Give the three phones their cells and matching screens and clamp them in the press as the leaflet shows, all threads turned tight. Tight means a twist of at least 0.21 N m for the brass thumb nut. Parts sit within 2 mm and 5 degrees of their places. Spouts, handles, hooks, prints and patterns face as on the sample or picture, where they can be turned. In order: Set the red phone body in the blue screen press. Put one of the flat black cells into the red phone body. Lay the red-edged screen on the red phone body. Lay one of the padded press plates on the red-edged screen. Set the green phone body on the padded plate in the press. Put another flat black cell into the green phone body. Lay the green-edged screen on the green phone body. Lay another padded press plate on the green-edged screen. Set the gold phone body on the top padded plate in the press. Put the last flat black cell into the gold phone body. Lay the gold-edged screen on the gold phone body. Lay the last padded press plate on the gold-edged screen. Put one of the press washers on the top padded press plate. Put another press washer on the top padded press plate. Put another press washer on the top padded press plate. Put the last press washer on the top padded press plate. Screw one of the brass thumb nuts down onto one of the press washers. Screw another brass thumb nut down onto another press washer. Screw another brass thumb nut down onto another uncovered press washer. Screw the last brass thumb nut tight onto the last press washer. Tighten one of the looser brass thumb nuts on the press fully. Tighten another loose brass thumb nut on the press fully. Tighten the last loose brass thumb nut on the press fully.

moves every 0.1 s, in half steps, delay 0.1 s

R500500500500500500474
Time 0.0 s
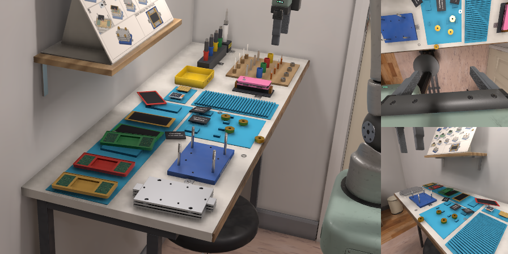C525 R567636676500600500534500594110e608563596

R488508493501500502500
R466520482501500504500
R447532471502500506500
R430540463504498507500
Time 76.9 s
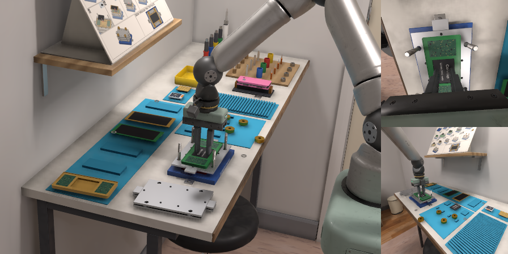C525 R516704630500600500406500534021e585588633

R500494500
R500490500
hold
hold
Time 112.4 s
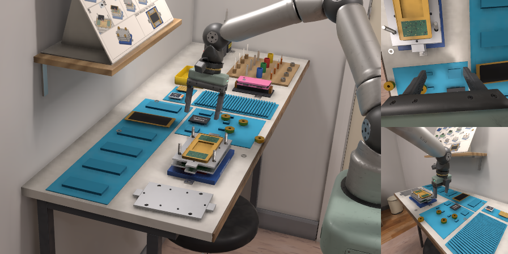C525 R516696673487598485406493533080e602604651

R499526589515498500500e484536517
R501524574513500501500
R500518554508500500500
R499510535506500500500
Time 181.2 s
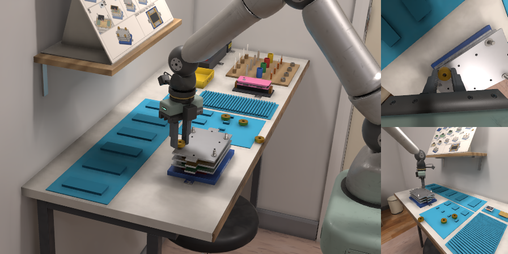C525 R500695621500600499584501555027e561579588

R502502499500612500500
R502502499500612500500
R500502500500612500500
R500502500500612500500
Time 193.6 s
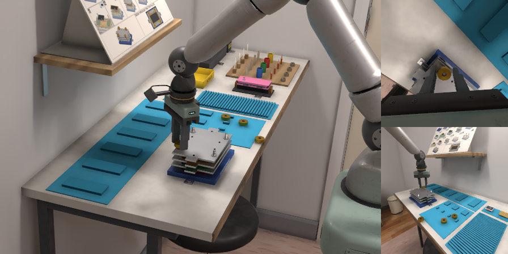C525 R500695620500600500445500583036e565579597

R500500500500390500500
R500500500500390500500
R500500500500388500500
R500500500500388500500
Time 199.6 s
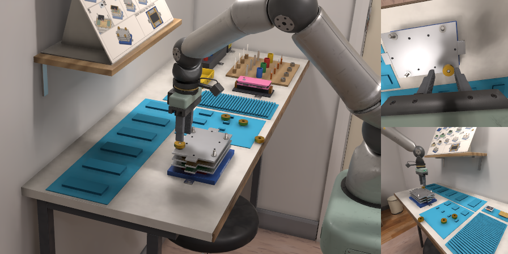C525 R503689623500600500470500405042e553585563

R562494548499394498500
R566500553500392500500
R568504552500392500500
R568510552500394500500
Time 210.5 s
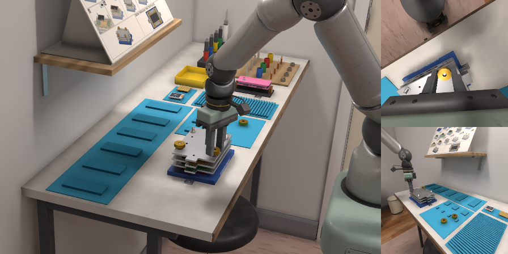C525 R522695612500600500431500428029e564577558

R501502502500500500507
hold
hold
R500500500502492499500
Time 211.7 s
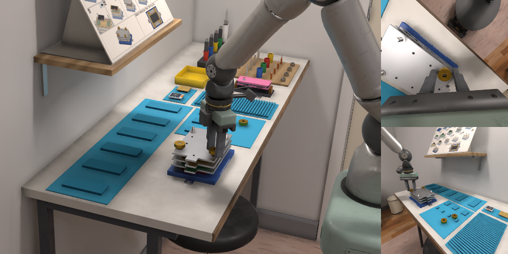C525 R523696612500600500552500415036e569572570

R500500500500390500500
R500500500500390500500
R500500500500388500500
R500500500500388500500
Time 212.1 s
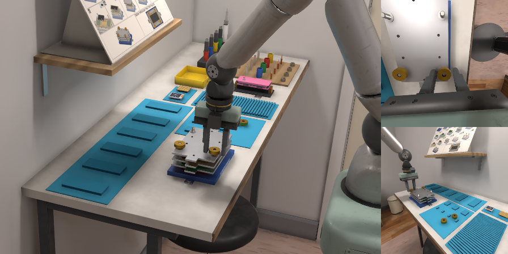C525 R523695612500600500599500483036e573570576

R500500500499390498500
R500500500499390498500
R500500500500390500500
R500500500500390500500
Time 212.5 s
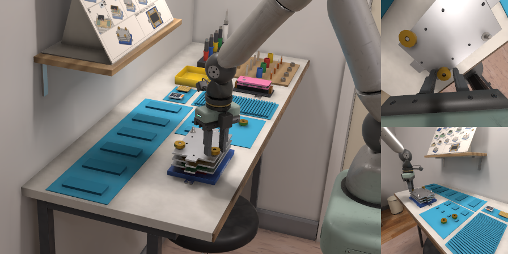C525 R523695612500600500578500563036e575570582

R500500500500390500500
R500500500500388500500
R500500500500388500500
R500500500500390500500
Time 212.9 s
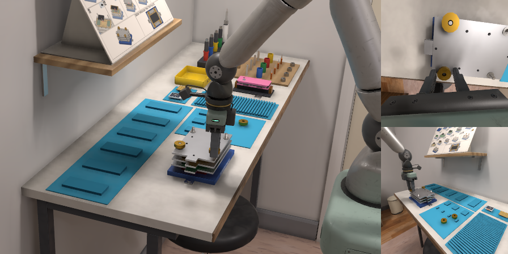C525 R523695612500600500504500600036e577569587

R500500500500390500500
R502500499500388500500
R500500500499388498500
R500500500500390500500
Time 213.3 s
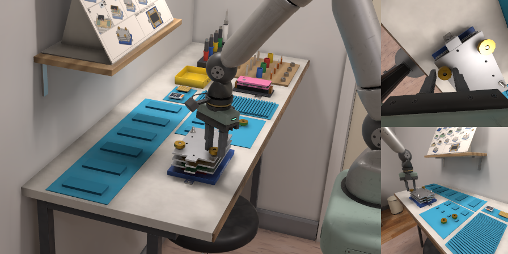C525 R523695612500600500427500569036e580569592

R500500500500390500500
R500500500500390500500
R498500501500388500500
R500500500500388500500
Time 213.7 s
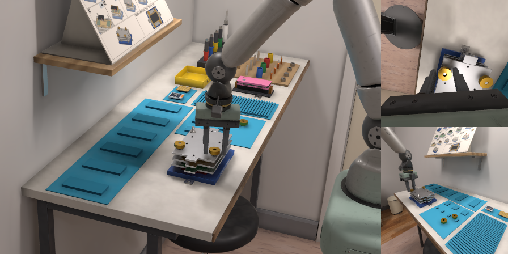C525 R523695612500600500400500491036e582570597

R500500500500390500500
R500500500500390500500
R500500500500388500500
R502500499500396500500
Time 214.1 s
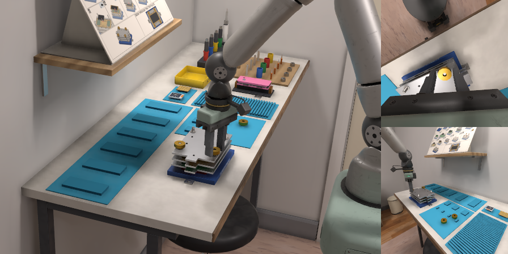C525 R522695612500600500442500419036e584571603

R500500500498438501500e512508528
R500500500498480501500
hold
R500500500500500500500
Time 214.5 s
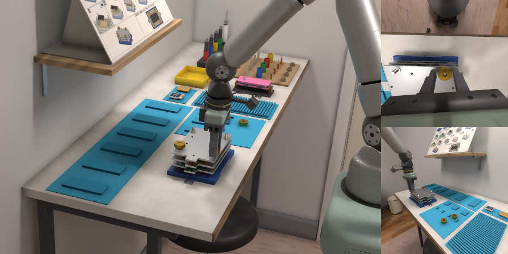C525 R523695612500600500477500403036e586572608

hold
R500500500500500500485
hold
hold
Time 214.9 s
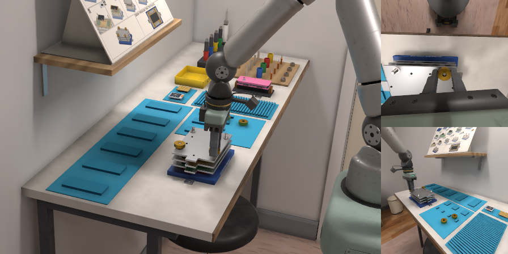C525 R523695612500600500477500403028e586572608

hold
R501500502500508500500
R501500502500548500500
R501500502500590500500
R501500502502608499500
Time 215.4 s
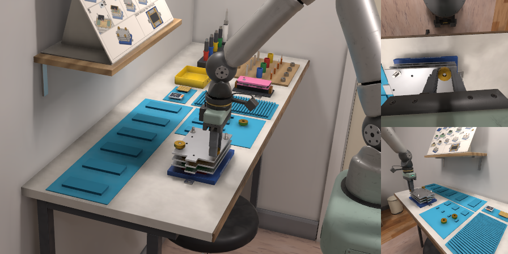C525 R523695612500600500462500407027e586572607

R501500502500612500500
R501500502500612500500
R501500502499612498500
R501500502499614498500
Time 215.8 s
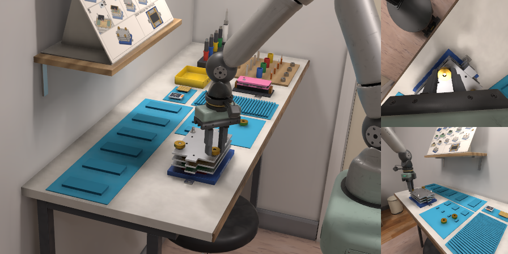C525 R522695612499600500406499465027e583570601

R501500504502614499500
R503500503502612499500
R503500503499612498500
R503500503499612498500
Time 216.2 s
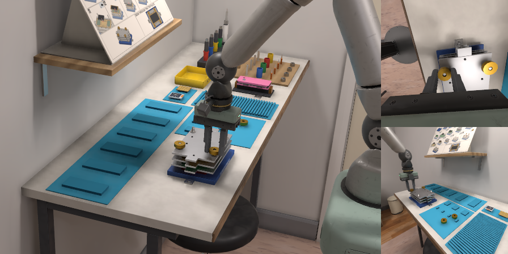C525 R522695612499600500412499548027e581569595

R502500501499612498500
R502500501499614498500
R504500501499614498500
R504500501499612498500
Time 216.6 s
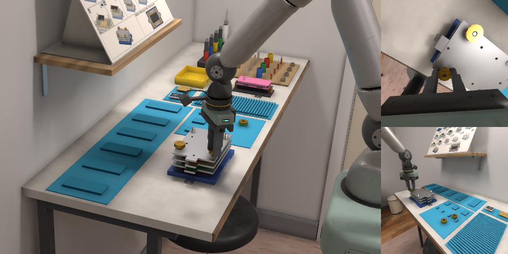C525 R522695612499600500479500598027e579569590

R504500501499612498500
R504500501499612498500
R504500501498612499500
R504500499498612501500
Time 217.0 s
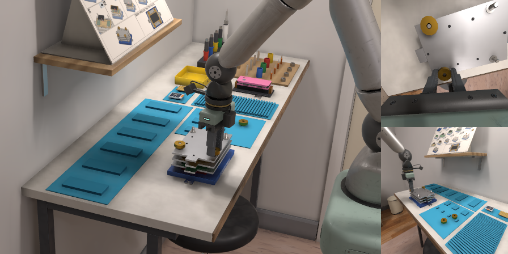C525 R522695612500600501559500580027e577569585

R504500499500614500500
R502500499500612500500
R502500499500612500500
R502500499500612500500
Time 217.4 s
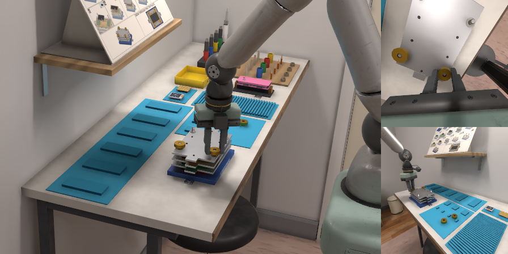C525 R522695612500600500600500508027e574570580

R502500499500612500500
R502500499500612500500
R502500499500612500500
R500500500500612500500
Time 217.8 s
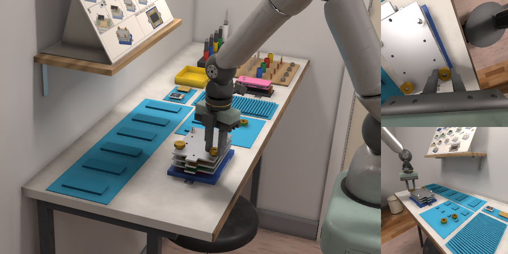C525 R523695612500600500571500430027e572571574

R500500500500610500500
R500500500500610500500
R500500500500612500500
R501500502500612500500
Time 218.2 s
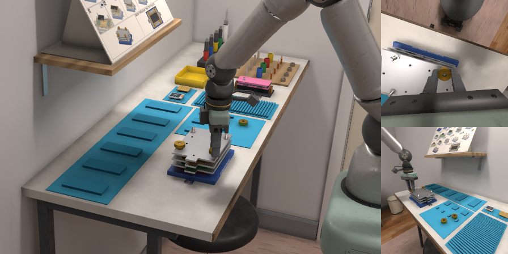C525 R523695612500600500494500400027e568573568

R501500502500602500500e472522449
R501500502500564500500
hold
hold
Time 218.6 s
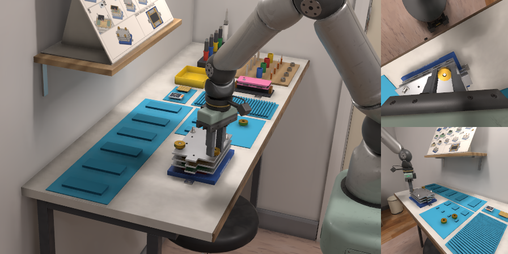C525 R523695612500600500431500427027e564576559

hold
R501500502500500500510
R501500502500500500509
hold
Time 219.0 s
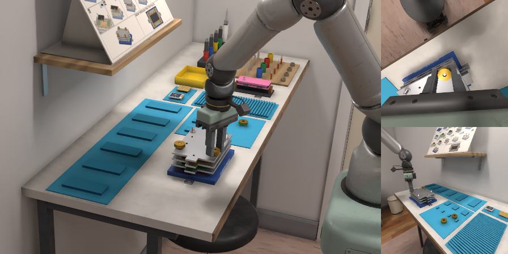C525 R523695612500600500430500429037e564576559

hold
R500500500502472499500
R500500500500426500500
R500500500500396500500
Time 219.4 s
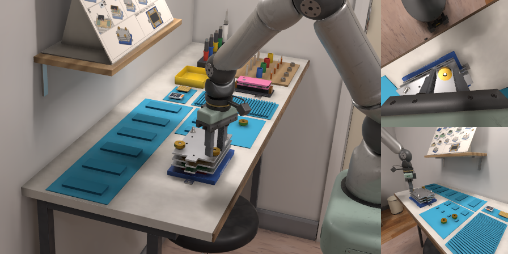C525 R523695612500600500436500423036e564576559

R501500502500388500500
R499500498500388500500
R500500500500388500500
R500500500500386500500
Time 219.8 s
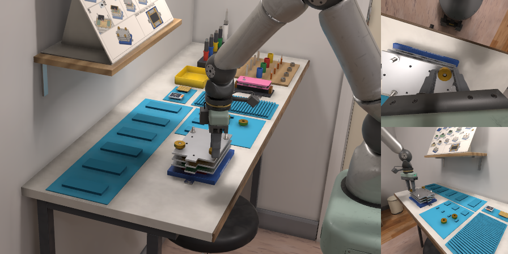C525 R523696612500600500513500401036e568573567

R500500500500386500500
R500498500500386500500
R502500499500386500500
R500500500500388500500
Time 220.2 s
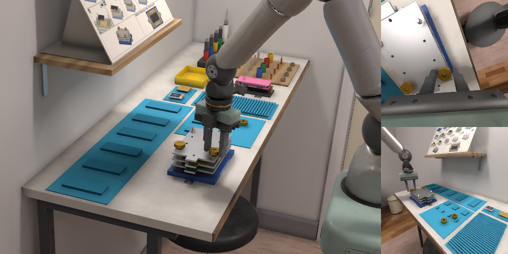C525 R523695612500600501585500447036e572571574

R500500500499388498500
R500500500499386498500
R500500500500386500500
R500500500498388501500
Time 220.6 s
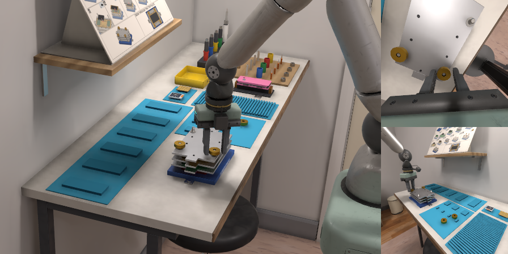C525 R523696612500600500595500530036e574570580

R500500500500388500500
R500500500500386500500
R500500500500386500500
R500500500500388500500
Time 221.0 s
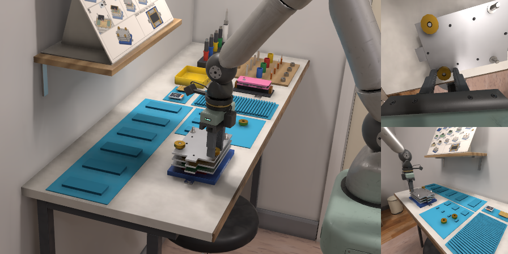C525 R523696612500600500538500592036e577569586

R500500500500388500500
R500500500500386500500
R500500500500386500500
R500500500500388500500
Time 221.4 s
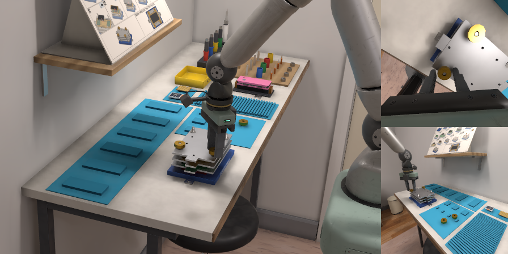C525 R523695612500600500454500589036e579569591

R500500500500388500500
R500500500500386500500
R500500500500386500500e507502517
R500500500500388500500
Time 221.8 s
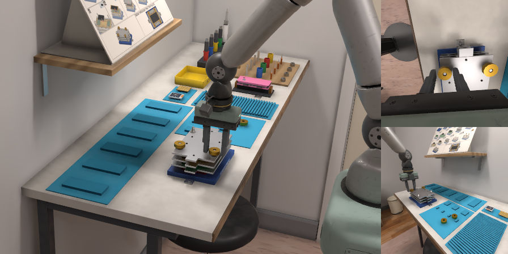C525 R523695612500600500403500522036e581570597

R499500498500386500500
R500500500500386500500
R500500500500388500500
R500500500500412500500
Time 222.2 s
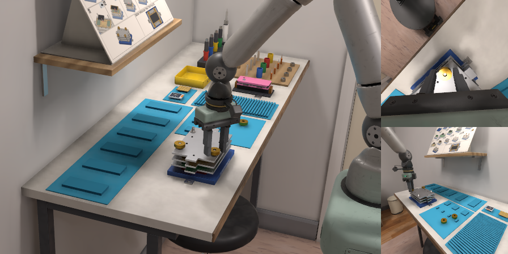C525 R523695612500600500420500440036e583570601

R500500500500458500500
hold
hold
hold
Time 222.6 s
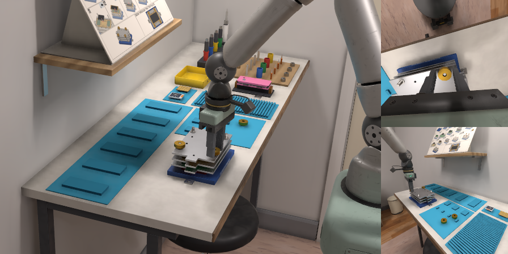C525 R523695612500600500450500413036e584571604

R500500500500502500485
hold
R501500502500500500500
hold
R501500502500526500492
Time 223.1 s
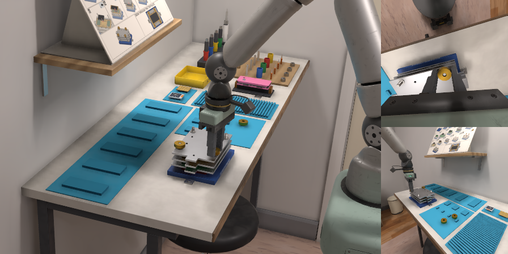C525 R523695612500600500450500414029e584571604

R501500502500572500500
R501500502500604500500
R501500502500614500500
R501500502500616500500
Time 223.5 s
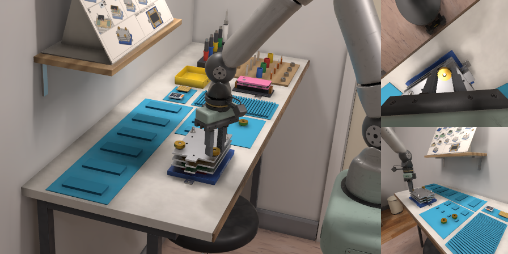C525 R522695612500600500416500446029e583570601

R501500502500616500500
R501500502500616500500
R502500501502616499500
R502500501502614499500
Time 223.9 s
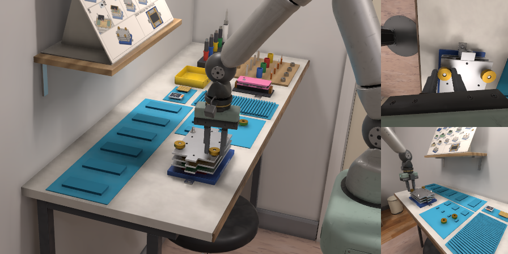C525 R522696612500600499405500530029e581570596

R502500501500614500500
R502500501500614500500
R502500501500616500500
R502500501499616498500
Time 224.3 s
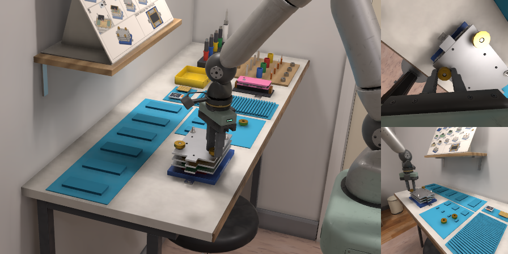C525 R522696612499600500462500592029e579569590

R502500501499614498500
R502500501499614498500
R502500501500616500500
R502500501500614500500
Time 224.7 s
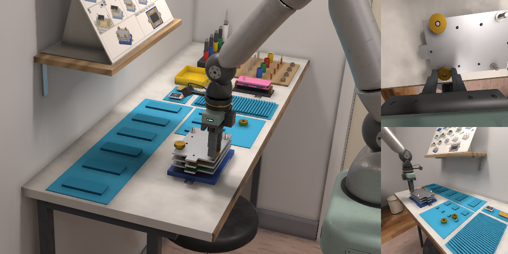C525 R522696612500600500547500589029e576569585

R502500499500614500500
R502500499500614500500
R502500499500614500500
R502500499500616500500
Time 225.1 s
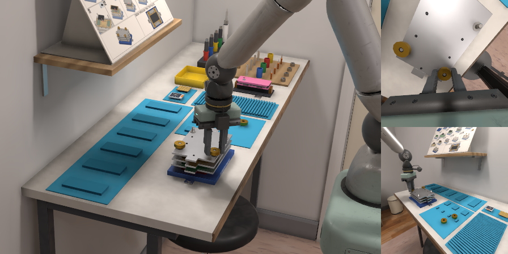C525 R522696612500600500599500510029e573570578

R502500499500614500500
R502500499500614500500
R502500499500614500500
R502500499500614500500
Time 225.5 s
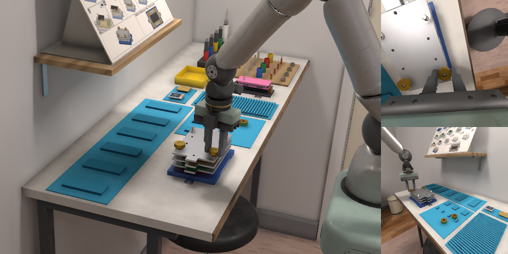C525 R522696612500600500579500438029e571571574

R500500500500614500500
R500500500500614500500e479516460
R500500500500614500500
R501500502500616500500
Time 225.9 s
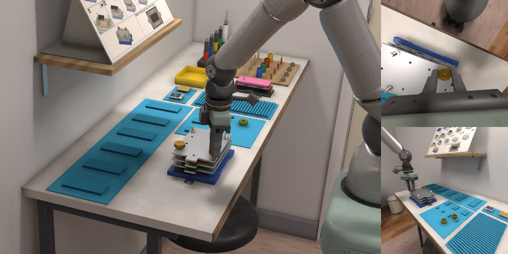C525 R523696612500600500503500400029e568573566

R501502502500614500500e473524453
R501502502500588500500e472528449
R501500502500542500500
hold
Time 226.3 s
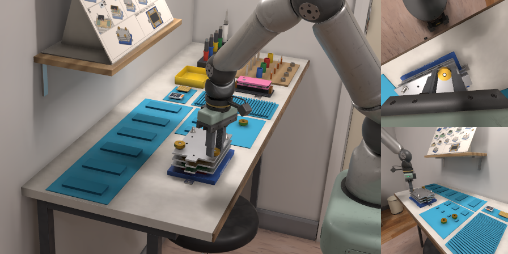C525 R522696612499600500430499428029e562578556

hold
R501500502500500500513
hold
hold
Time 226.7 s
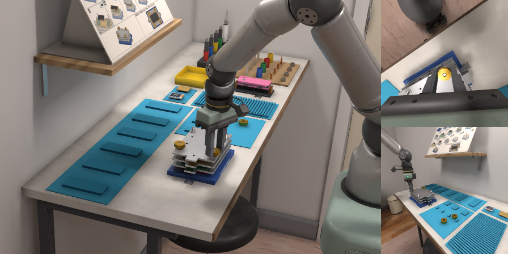C525 R522696612499600500427499432029e562579555

hold
R500498500500494500500
R501480504500472500500
R504462509500444500500
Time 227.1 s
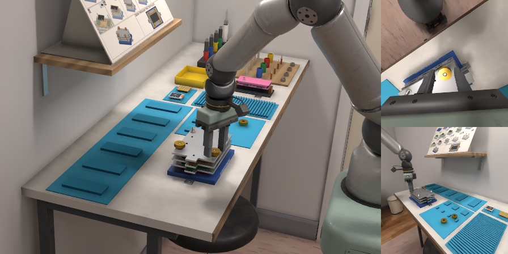C525 R523696612499600500428499431042e562578556

R512462530500418500500
R518470551502402499500
R523484572502396499500
R526494582500394500500
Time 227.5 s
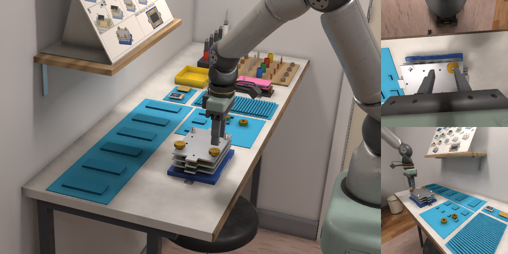C525 R525688619500600500478500403042e569573564

R527502588499392498500
R529504587500392500500
R529510585500392500500
R527516586500392500500
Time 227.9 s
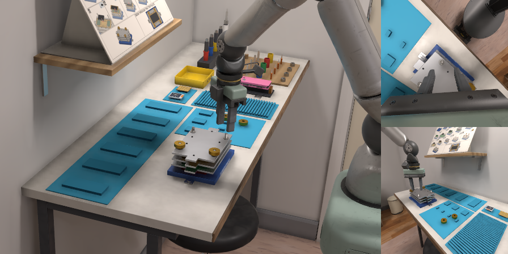C525 R531688638500600500556500417042e571572580

R526522584500392500500
R528524584500394500500
R528526584500394500500
R528526582500392500500
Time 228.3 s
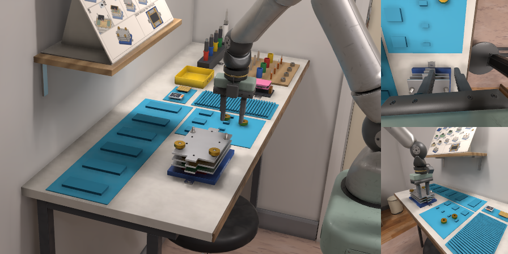C525 R537692657500600500599500485042e571575596

R528526584500392500500
R528526584501392502500
R526526582501394502500
R525524578502400499500
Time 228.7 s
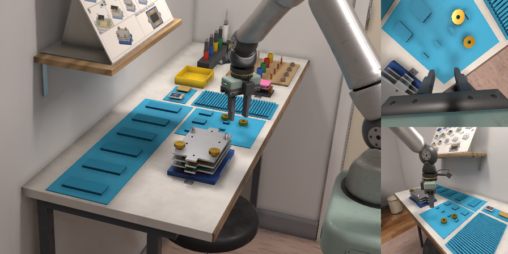C525 R543698675500600499578500562042e574581614

R522520569502412499500
R519518555500428500500
R514512538500450500500
R508508523501468502500
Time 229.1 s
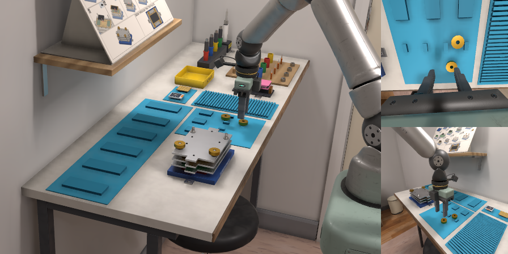C525 R548703690500600500523500597042e580587627

R503502512501484502500
hold
hold
hold
